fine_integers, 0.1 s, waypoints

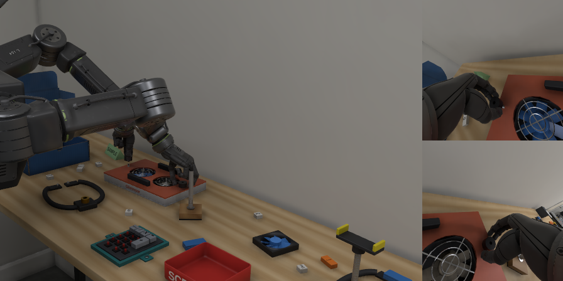R 590 -27 45, 0 0 -100, 72 -70 0, 30, tips 13 18 105, 20 61 105, 5 61 106, -8 34 55, -18 33 50. L 544 205 63, 0 0 -100, -44 -90 0, 19, tips 12 -23 104, 20 -54 105, 5 -55 105, -9 -36 47, -18 -35 43. Base. Camera -202 -1167 629, 59 75 -31, 79 -61 3
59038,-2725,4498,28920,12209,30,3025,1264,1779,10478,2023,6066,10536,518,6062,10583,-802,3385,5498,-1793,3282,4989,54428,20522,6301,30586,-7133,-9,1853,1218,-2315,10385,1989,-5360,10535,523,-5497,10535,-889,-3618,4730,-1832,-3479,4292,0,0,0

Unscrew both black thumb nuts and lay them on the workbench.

58971,-2559,4543,28912,12219,-21,3094,1251,1792,10478,2021,6072,10534,520,6068,10580,-803,3386,5502,-1775,3285,5000,54484,20533,6219,30632,-7216,-130,332,1297,-3709,9990,1913,-4653,10293,457,-4926,10287,-907,-3642,4721,-1801,-3481,4290,-25,2,-5
